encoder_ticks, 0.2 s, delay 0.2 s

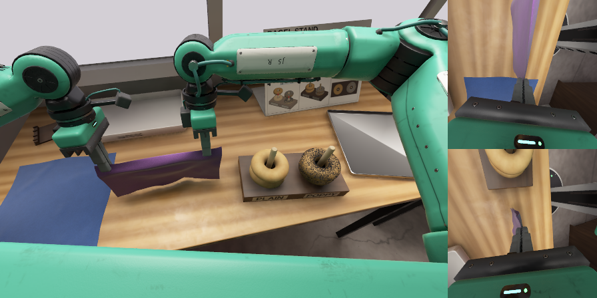R joints 98 11 -91 104 -68 90 -8, 411 59 161, -25 -4 -97, -95 -20 25, 2. L joints 70 68 -58 134 109 -107 -10, 356 289 161, -25 -6 -97, -95 -19 26, 2. Torso joints 556. Base. Camera 129 5 539, 60 2 -80, 4 -100 0
3162,2168,1014,3235,1276,3073,1955,2,2845,2820,1387,3568,3286,829,1934,2,556,0,0,2048

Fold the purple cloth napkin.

3159,2166,1037,3218,1353,3110,1953,0,2863,2808,1396,3548,3382,795,1961,0,556,0,0,2048
